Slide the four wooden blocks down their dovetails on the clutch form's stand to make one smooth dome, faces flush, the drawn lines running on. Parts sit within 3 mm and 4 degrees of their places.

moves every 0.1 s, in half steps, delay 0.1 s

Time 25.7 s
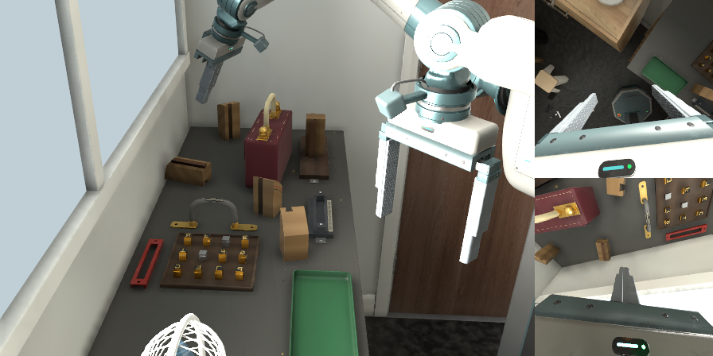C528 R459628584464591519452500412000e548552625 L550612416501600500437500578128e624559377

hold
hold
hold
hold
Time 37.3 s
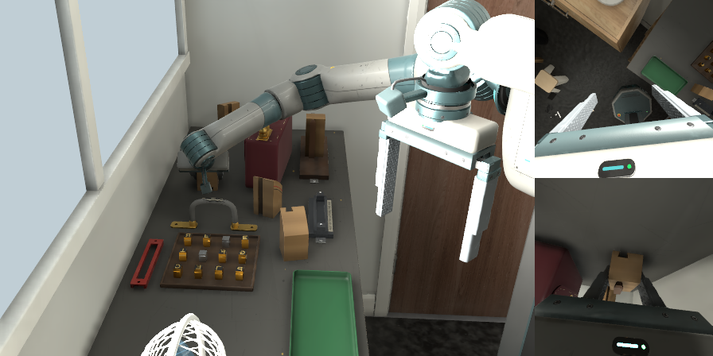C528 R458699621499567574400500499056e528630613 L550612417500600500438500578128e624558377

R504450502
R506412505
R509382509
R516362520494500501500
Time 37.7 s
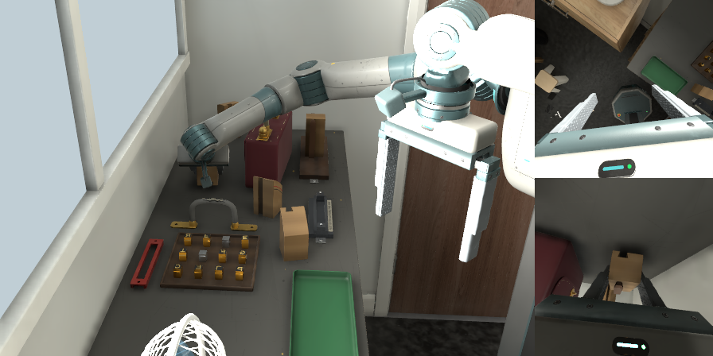C528 R458690622499567574400500499056e529624617 L550612417501600500438500578128e624558377

R522362526484504500500
R526372527470510501500
R528388523456522502500
R528398517445538507500
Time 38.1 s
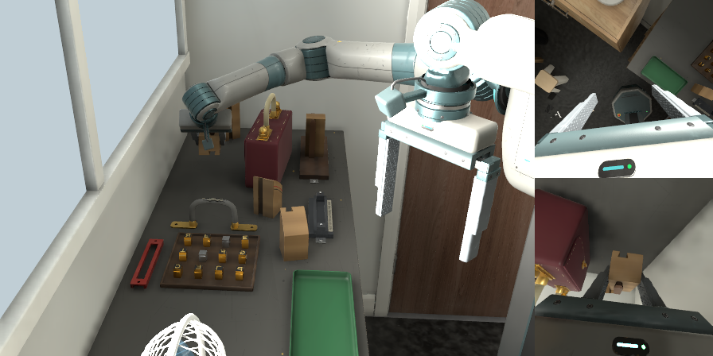C528 R461669626501575567400500502056e533607625 L550612417501600500438500578128e624558377

R529404513439558512500
R527406511436576518500
R525404510437590526500
R521404510443598533500
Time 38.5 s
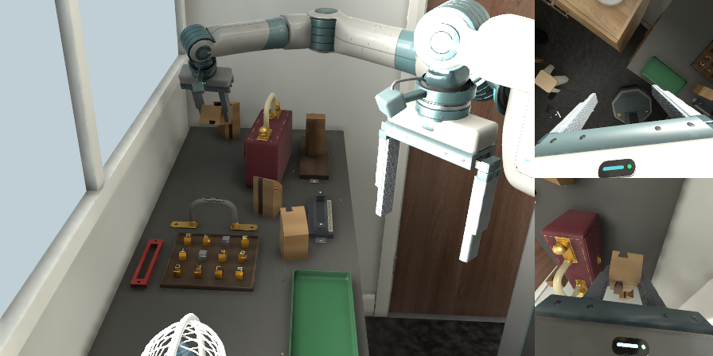C528 R465654628512593535406499535056e539593631 L550612417500600500438500578128e624558377

R519400512448602541500e585396551
R521400514453604548500e619400562
R528404519460604556500
R542414522468604561500
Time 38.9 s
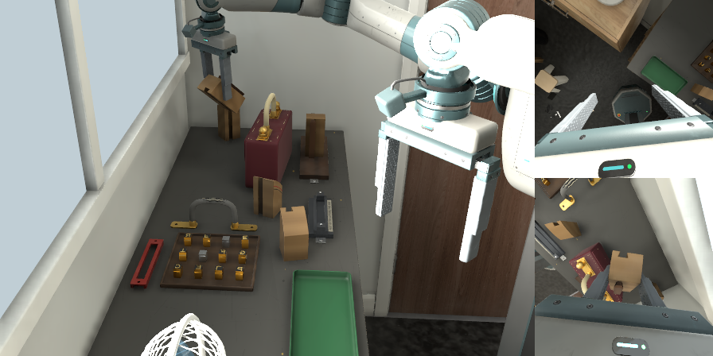C528 R467638630499600502441498581056e556576640 L550612417501600500438500578128e624558377

R556430524476602562500
R566444525484596561500
R572456523492590560500
R574468523501584552500
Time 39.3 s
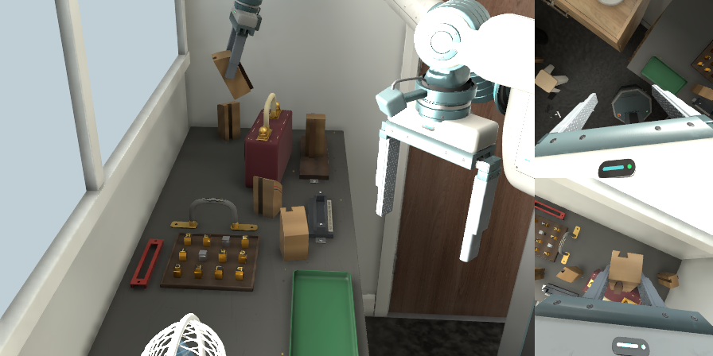C528 R475626635463593501496498600056e587564649 L551612417501600500438500578128e624558377

R576478520507578547500e620468506
R578484520510578541500e583518514
R588492523513586533500e544548520
R600498528512596525500e507530511
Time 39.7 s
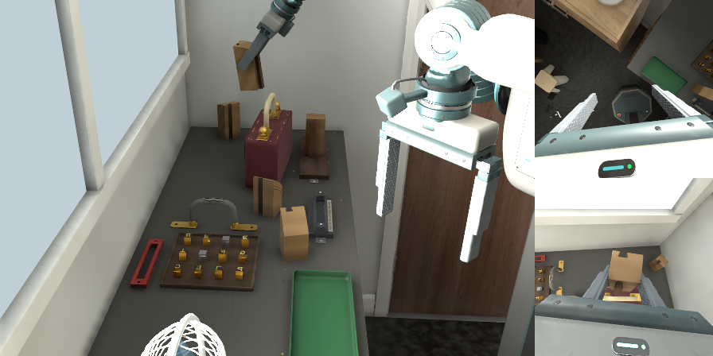C528 R487623638446580526541498591056e604563651 L551612417501600500438500578128e624559377

R612506529509604515500e472502499
R618512524505606509500
R623516520502608502500
R625520518500604500500
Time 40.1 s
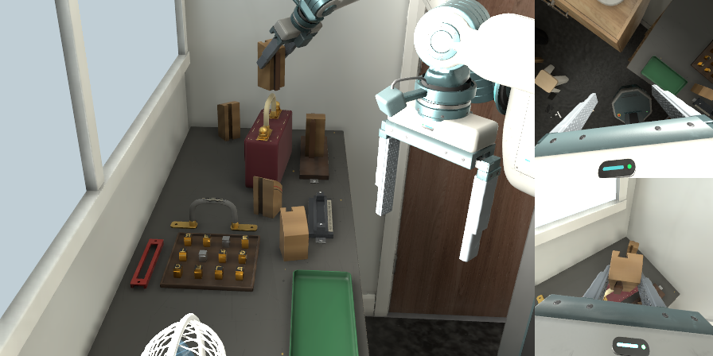C528 R505624642462574556583501555056e599562651 L550612417500600500438500578128e624558377

R625520516500594498500e458454476
R619522512500578498500e479434468
R608522508502558498500e499428468
R588528505500538498500e508454479
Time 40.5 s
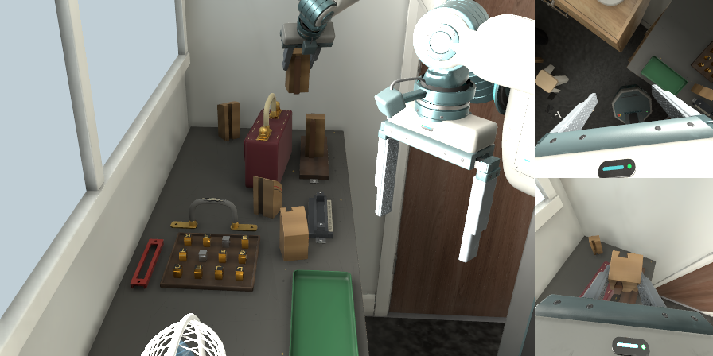C528 R524627645494574567600501507056e595554646 L550612417501600500438500578128e624559377

R562546504500522500500
R540566504500514500500
R522588502
R510594499
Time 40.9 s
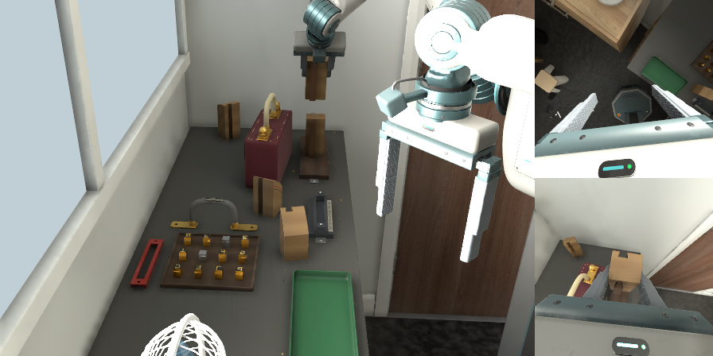C528 R534635646504573568600501494056e594553646 L551612417500600500438500578128e624559377

R504582498
R502560498
R504536498498500500500
R504520498
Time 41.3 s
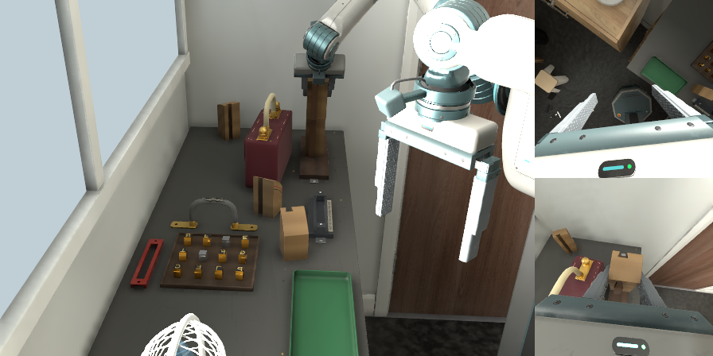C528 R534648646505573568600500493056e588557647 L550612417500600500438500578128e624559377

hold
hold
hold
R502500500
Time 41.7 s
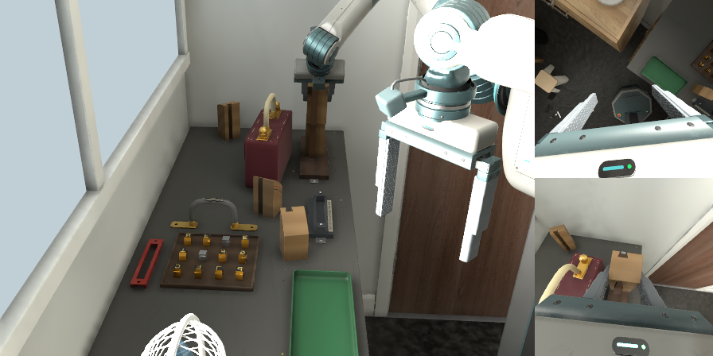C528 R534650646505574567600500493056e588558647 L550612417500600500438500578128e624559377

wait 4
R502502498
R502506496
R502508496
R502510498
R502510502
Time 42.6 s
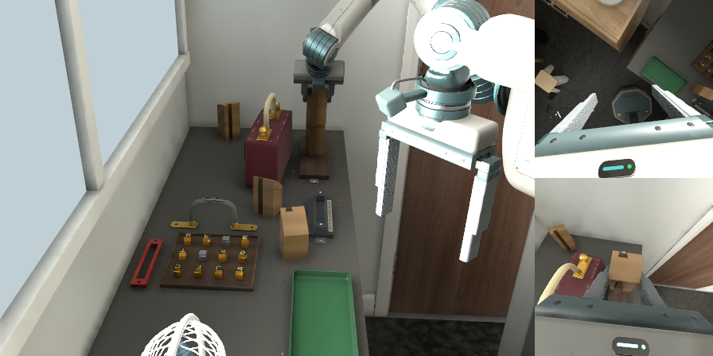C528 R534651646505574567600500493056e587558647 L550612417500600500438500578128e624559377

R504512504
R504512504
R504512502
R502510500
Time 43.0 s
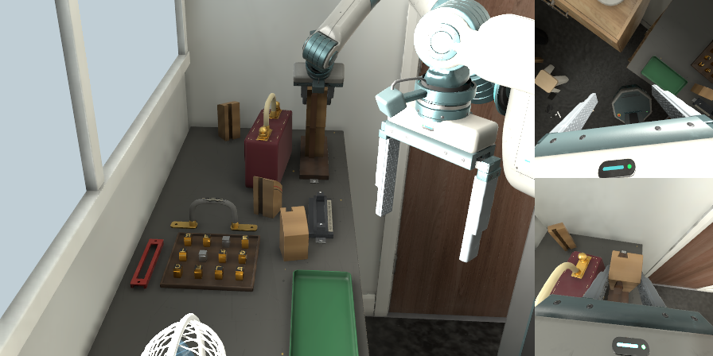C528 R534653646505574567600500493056e586559647 L550612417500600500438500578128e624559377

hold
hold
R502500500500498500500
hold
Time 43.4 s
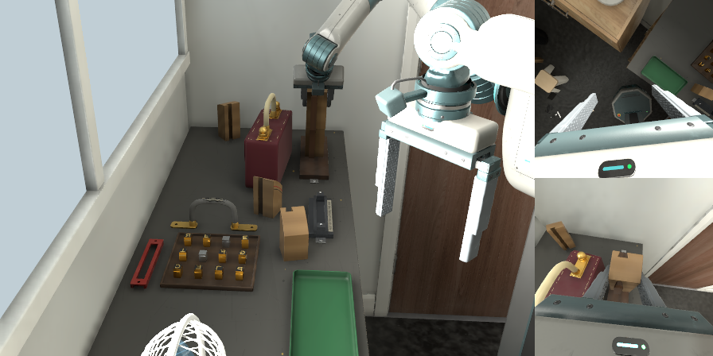C528 R534654646505574567600500492056e586559647 L550612417500600500438500578128e624559377

hold
hold
R502514498
R502532500
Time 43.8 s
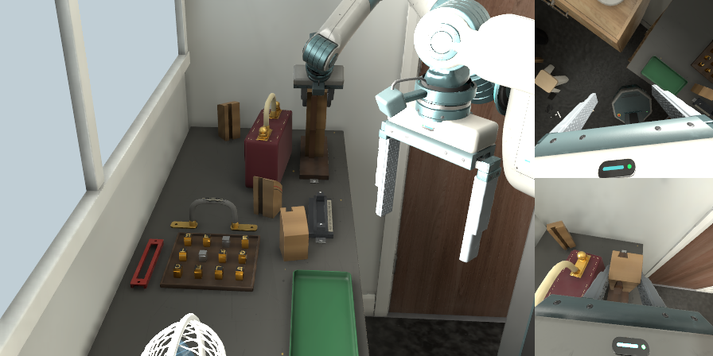C528 R534654647505574567600500493056e586559647 L550612417500600500438500578128e624559377

R502558500e471532505
R502578500
R502592498
R502596498
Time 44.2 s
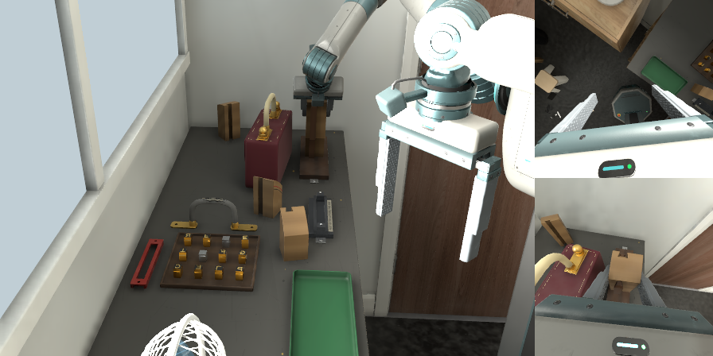C528 R534666647505574568600500493056e580565648 L550612417500600500438500578128e624559377

R502592498
R502584498
R502564498
R502544498
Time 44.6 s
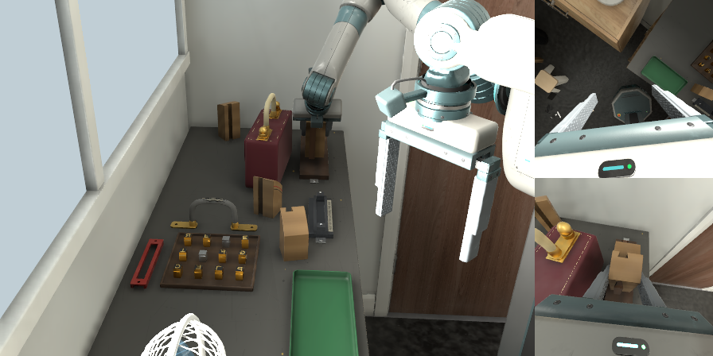C528 R534680647505574568600500493056e571571647 L550612417500600500438500578128e624559377

R502524498500500500500
hold
hold
hold
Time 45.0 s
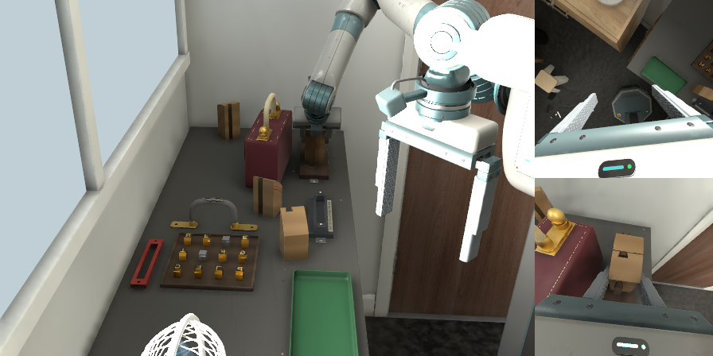C528 R534683647505574568600500493056e569573646 L550612417500600500438500578128e624559377

R502502498500500500524
R502498498
R502482498
R504460500
R504426502
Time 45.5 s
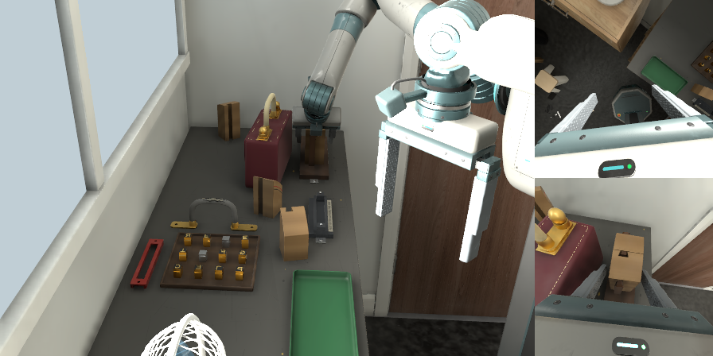C528 R534682646505574567600500493080e571572646 L550612417501600500438500578128e624559377

R503398506e565452508
R501390514
R499396526498496500500
R495418548494490499500
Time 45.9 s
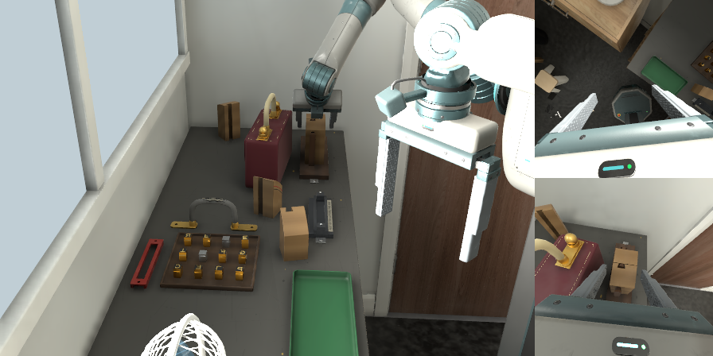C528 R534666648505574567600500493080e582564648 L550612417500600500438500578128e624558377

R489438567490482501500
R479460594484474500500
R469476614478464500500e610474503
R454490620474460497500e588490505
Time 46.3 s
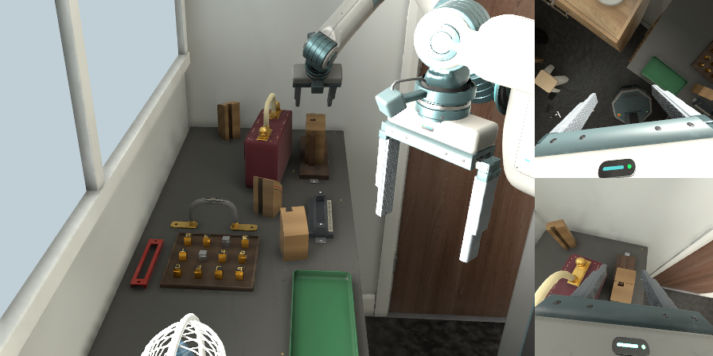C528 R531656659499578562600499503080e598556648 L550612417500600500438500578128e624559377

R441498615474458497500e558508508
R422502599474458497500e517522510
R406504581476458496500e485534513
R381504563475456493500e448550515
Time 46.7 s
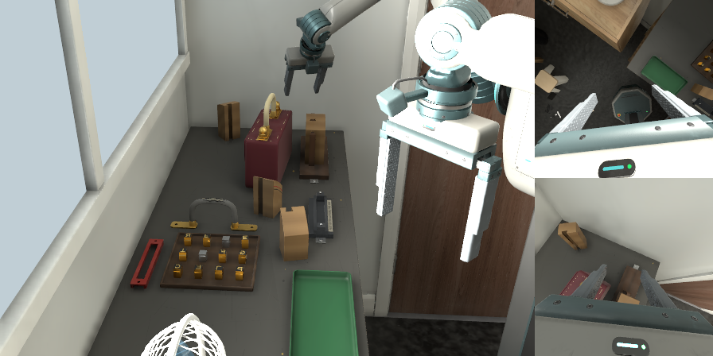C528 R521656677488587548596499526080e604558649 L551612417500600500438500578128e624559377

R365504549475456492500e416566516
R351506542479462492500
R349508540484470494500
R349512546492482497500
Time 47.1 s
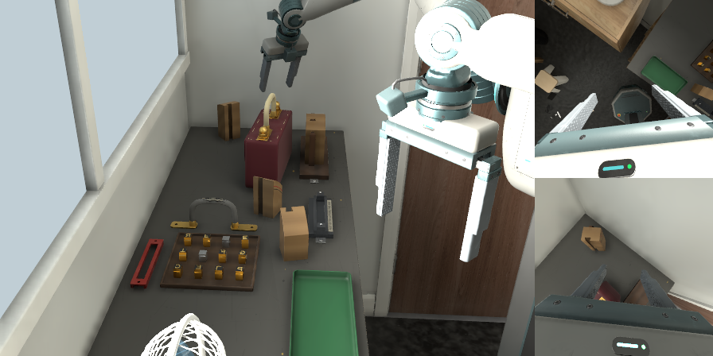C528 R499656686483593532588500548080e588569651 L550612417500600500438500578128e624559377

R356516552
R370520554
R389526549
R420536538
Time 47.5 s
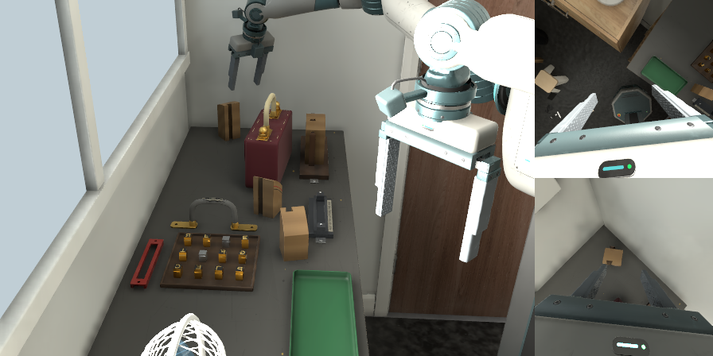C528 R476658695482594528585500553080e564582646 L550612417500600500438500578128e624559377

R445544525
R471548513
R485546505
R496534502
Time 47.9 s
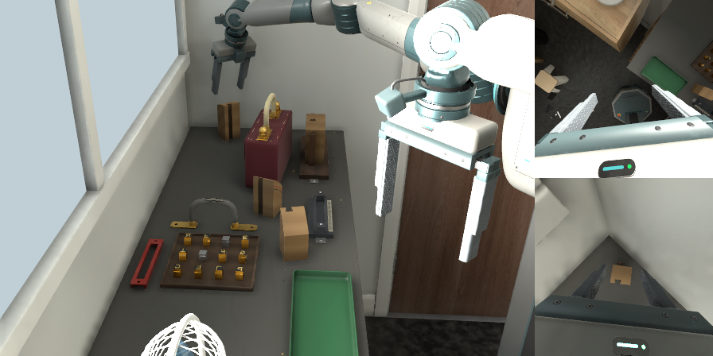C528 R467665699482594528585500553080e553590641 L550612417500600500438500578128e624559377

R502524500
hold
hold
hold
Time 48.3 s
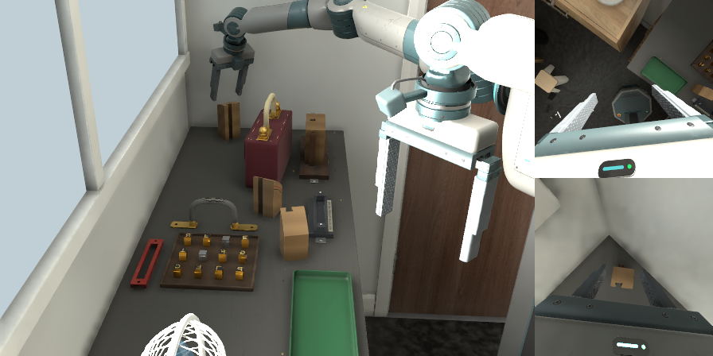C528 R466669699482594529585500553080e553591641 L550612417500600500438500578128e624559377

hold
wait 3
R502512500
R502526502
R502538502
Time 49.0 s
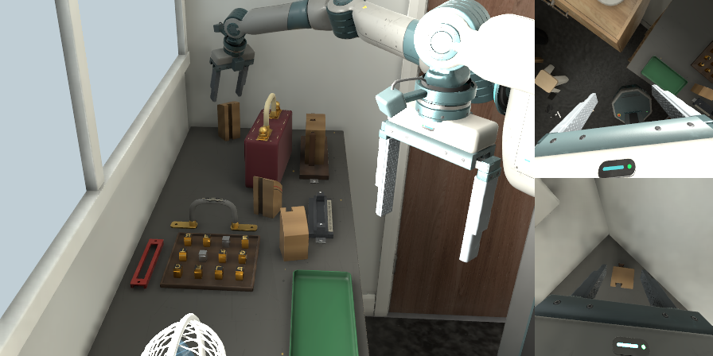C528 R466671699482594529585500553080e552592641 L550612417500600500438500578128e624559377

R502542502
R504544500
R502544498500498500500
R502542498
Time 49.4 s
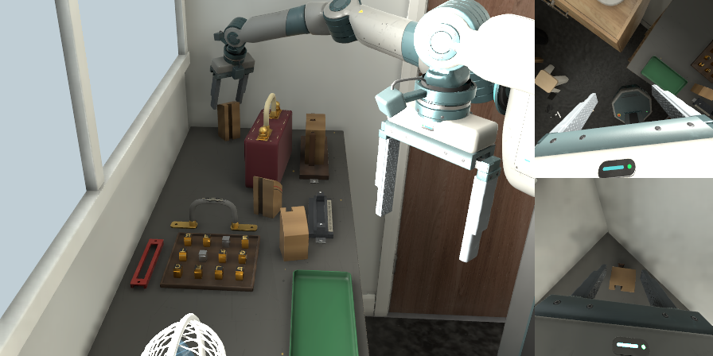C528 R466678699482594529585500553080e550594640 L550612417500600500438500578128e624559377

R502536500
R504524500
R504512500
hold
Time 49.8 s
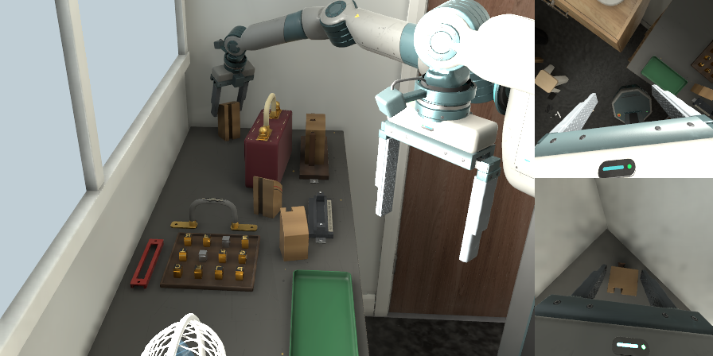C528 R466683699482594529585500553080e549596639 L550612417500600500438500578128e624559377

hold
R502500500
hold
R502500500500500500460
R502500500500500500460
R502500500500500500460
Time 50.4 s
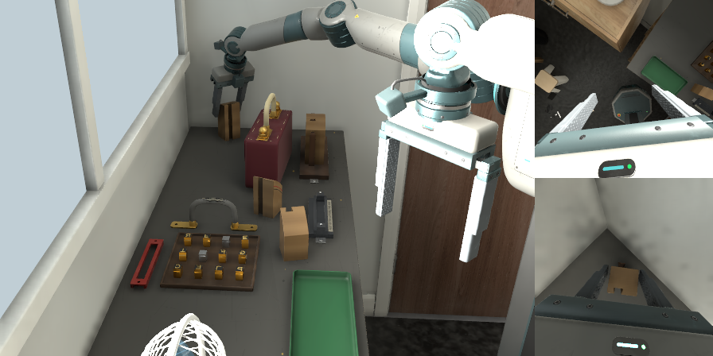C528 R466683699482594529585500553055e549596639 L550612417500600500438500578128e624559377

R502500500500500502490
R502490498500500502490
R502472498500500500490
R504440500500500500500
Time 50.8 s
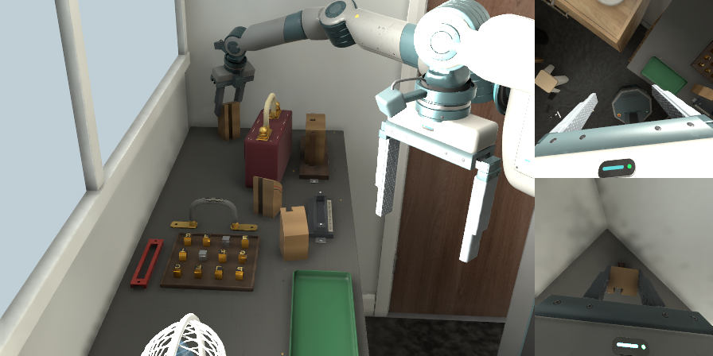C528 R466682699482594529585500553056e549595639 L550612417501600500438500578128e624559377

R504404500
R504372500
R504350498
R506348499
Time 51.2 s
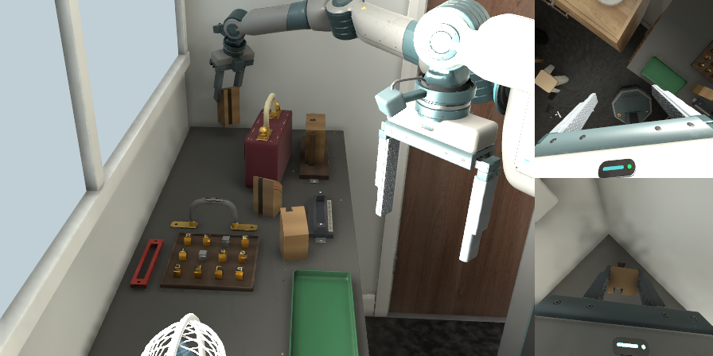C528 R466664699482594529585500553056e553590641 L550612417501600500438500578128e624559377

R511360493
R523384486
R541410476
R564434462
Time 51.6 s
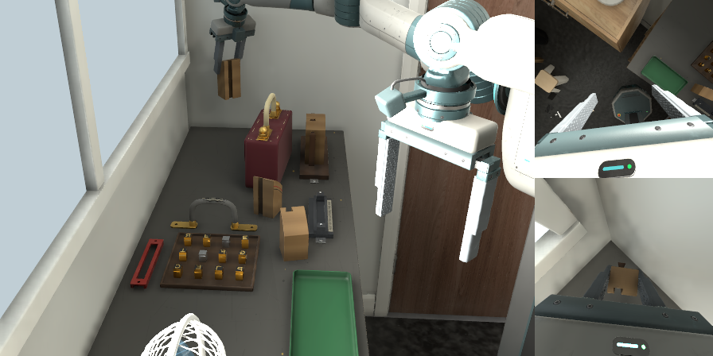C528 R469643698482594529585500553056e559582643 L550612417501600500438500578128e624559377

R594454447500502500500
R621472437498512500500
R645484436498528500500
R657492439496542500500
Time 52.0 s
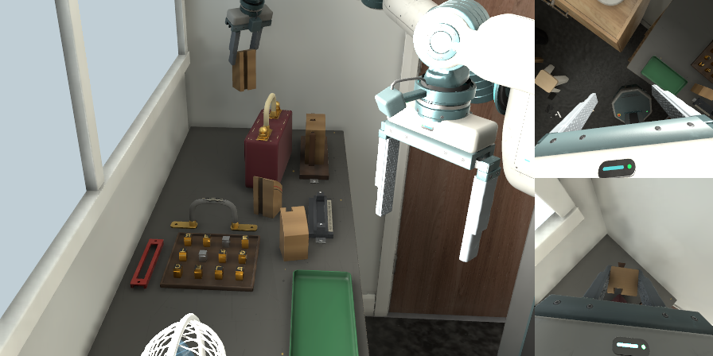C528 R485637689483594531588500548056e580572650 L550612417501600500438500578128e624559377

R664498446496552500500
R666500448496558500500
R666502448498560500500
R656504447498556500500
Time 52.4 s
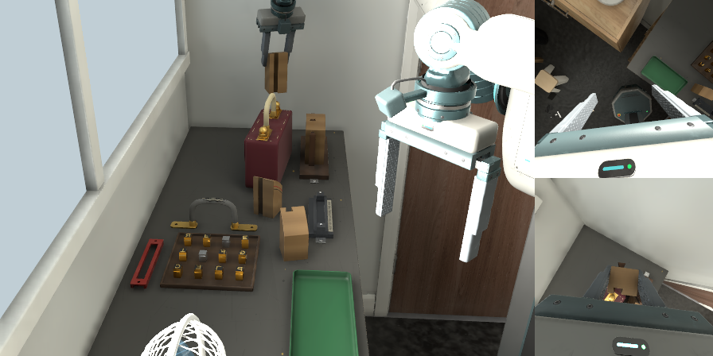C528 R511636680492594534598501520056e601562651 L550612417501600500438500578128e624559377

R642508450498550498500
R617518455496540498500e571478491
R590532465496528498500e553496497
R561542476498516500500
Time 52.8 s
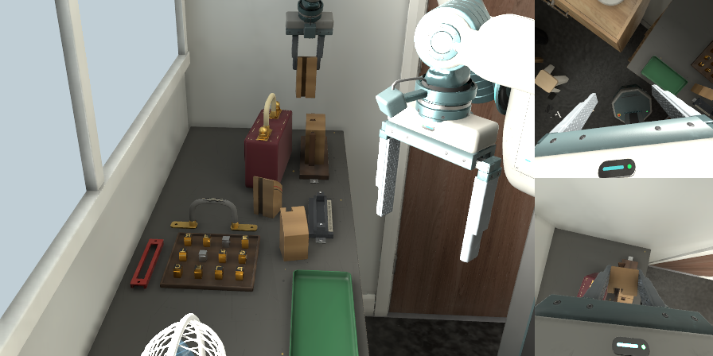C528 R531638673501594534600500496056e614558649 L551612417501600500438500578128e624559377

R536546485498508500500
R519540492
R510530497
hold
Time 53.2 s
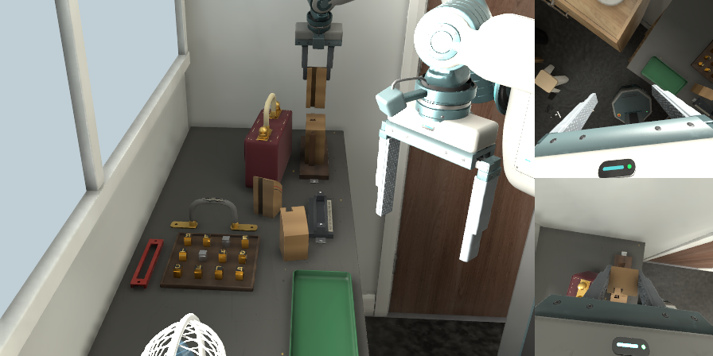C528 R536645671502594534600500493056e616560650 L550612417500600500438500578128e624559377

R504508498
hold
hold
hold
hold
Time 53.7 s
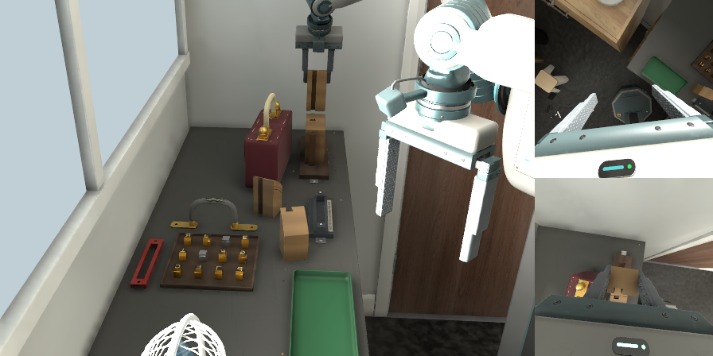C528 R536646671502594534600500493056e616560650 L550612417500600500438500578128e624559377

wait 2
R502500498
R502504498
R502508498
R504510498
R504512498
R502512496
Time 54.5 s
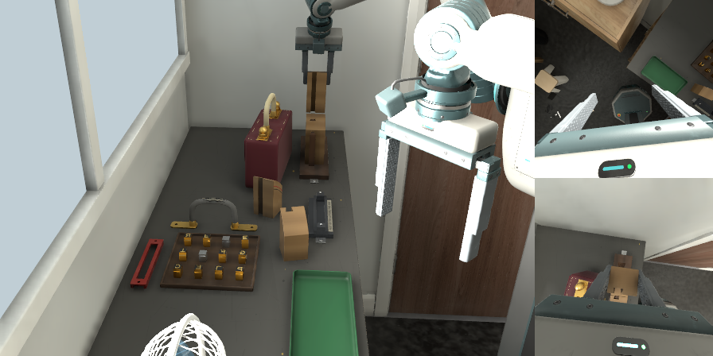C528 R536648671502594534600500493056e616560650 L550612417500600500438500578128e624559377

R503512494
R503512494500500498500
R502512496
R502510496
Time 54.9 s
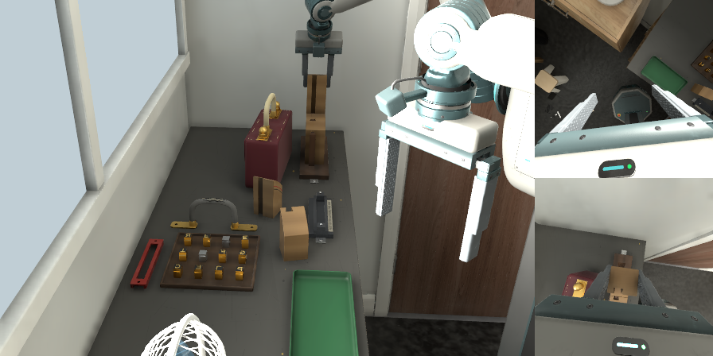C528 R536650671503594534600499493056e615561650 L550612417500600500438500578128e624559377

hold
hold
hold
R504514498
R504530500
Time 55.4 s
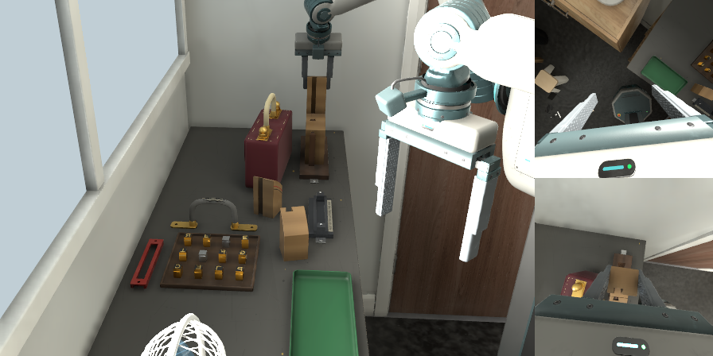C528 R536651671503594534600499493056e614561651 L550612417500600500438500578128e624559377

R504554500
R504574500
R502588500e481540514
R502594500500500500500e477544514
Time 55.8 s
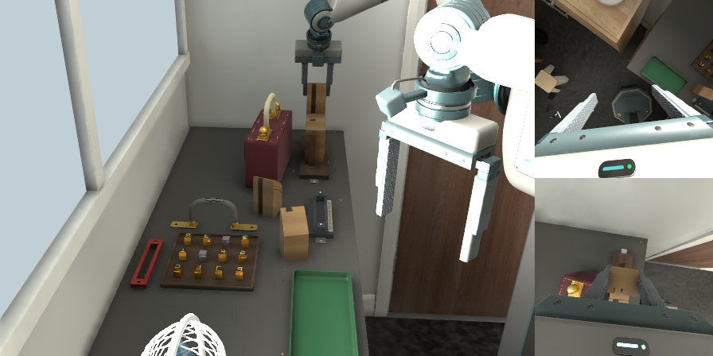C528 R536660671503594534600500493056e612566652 L550612417500600500438500578128e624559377

R502592500e477546514
R504584498
R504566498
R504546498
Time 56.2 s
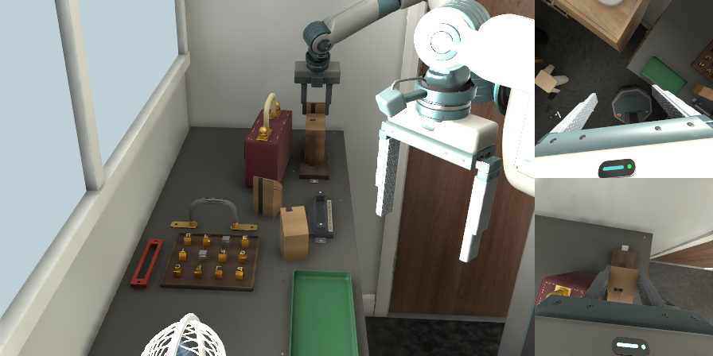C528 R536675671503594534600500493056e609572654 L550612417500600500438500578128e624558377

R502526498
hold
hold
hold
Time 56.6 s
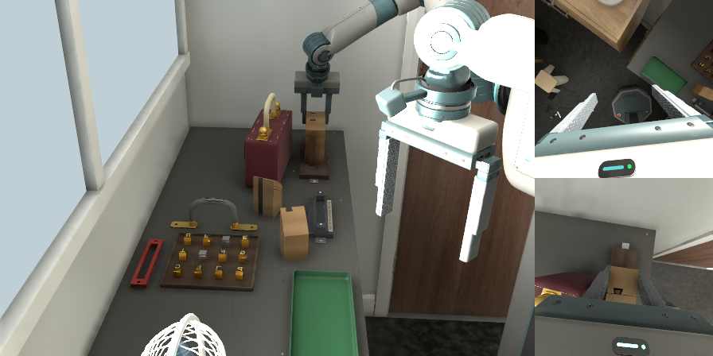C528 R536679671503594534600500493056e607574655 L551612417500600500438500578128e624558377

hold
R502502500500500500524
R502498498
R502484500
R502460498
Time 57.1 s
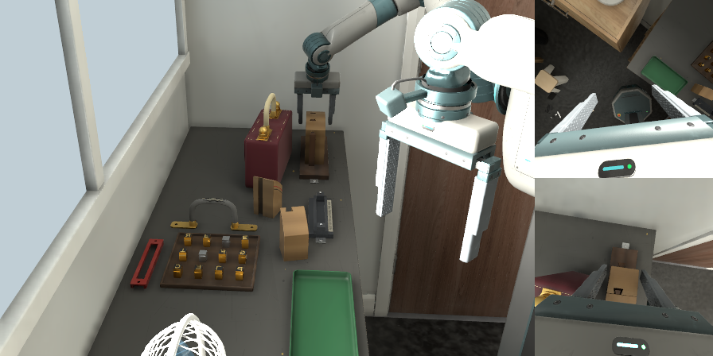C528 R536679671503594534600499493080e607573654 L550612417500600500438500578128e624559377

R503430494
R501408488
R499406474500496500500e525460488
R496416459500490500500
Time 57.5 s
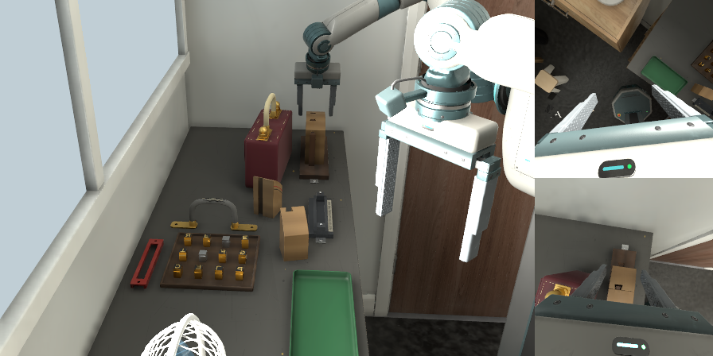C528 R536668670503594534600500493080e611567653 L550612417500600500438500578128e624558377

R490438435498478500500
R484458414496466500500
R479476387494442499500
R473490367490420499500e508500499
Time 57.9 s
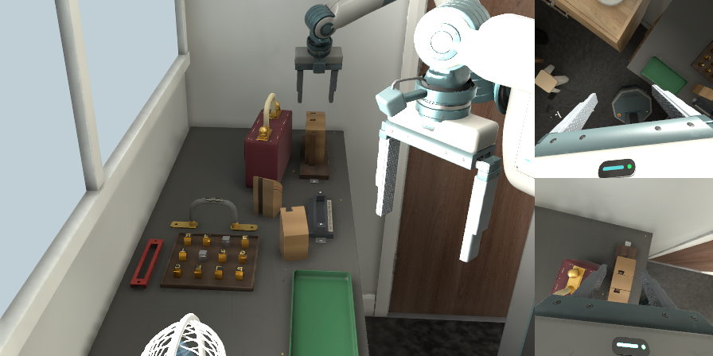C528 R534657659499594533600499506080e613563651 L550612417500600500438500578128e624558377

R472496357490404497500e506510503
R472500355488396495500e497516506
R474502355491392493500e485516507
R474502355491390493500e473514505
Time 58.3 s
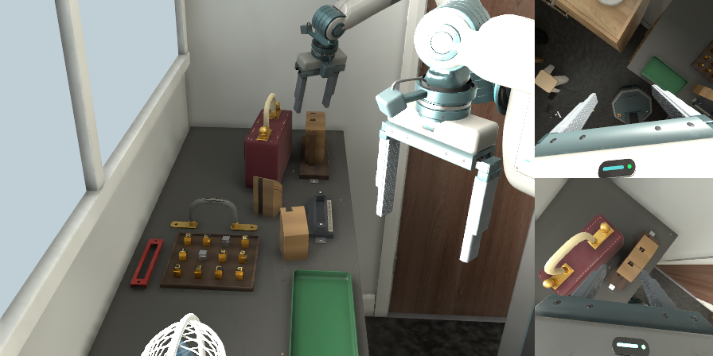C528 R529656636485596524583499556080e612565652 L551612417500600500438500578128e624559377

R476504355491390491500e457516506
R478502355491392491500e445518505
R480502355493392489500e425520503
R482502356495392489500e412524499
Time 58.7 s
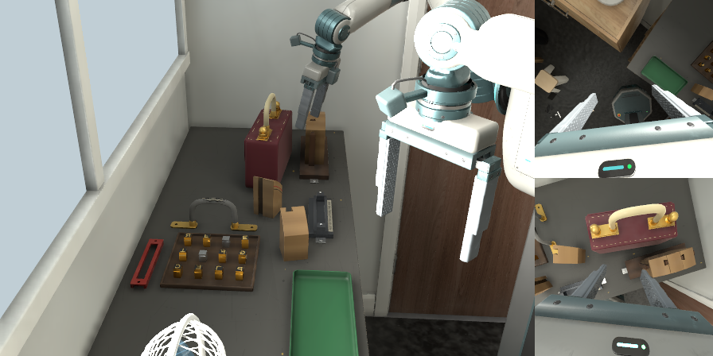C528 R525656613480598508535499594080e604567653 L550612417500600500438500578128e624558377

R482502358499390488500e392528495
R484504358501390488500e378534490
R484506360501390490500e367540481
R486506360503392490500e356550472
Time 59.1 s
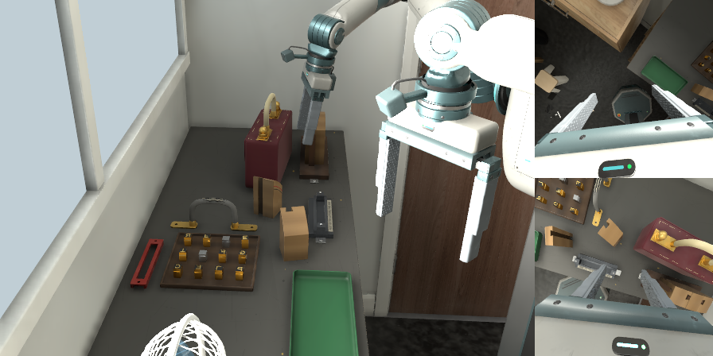C528 R521657589486599497474499597080e585572651 L550612417500600500438500578128e624559377

R485508362505392490500e345560461
R485508364507392491500e338576450
R483510364507392493500
R483512366509392495500
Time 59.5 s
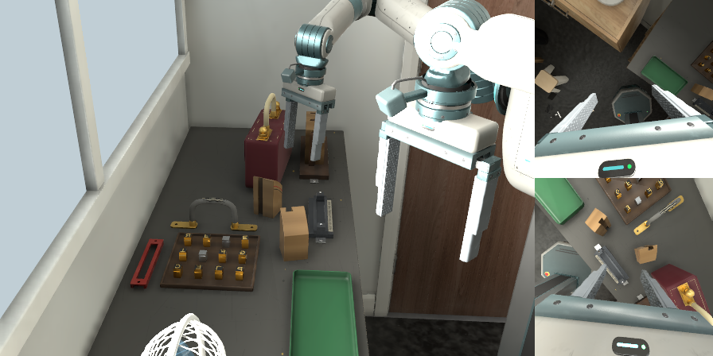C528 R519658567495600494423500563080e559584644 L550612417500600500438500578128e624558377

R483512364508396497500
R483514366508402497500
R483518382506422499500
R487524404506442501500
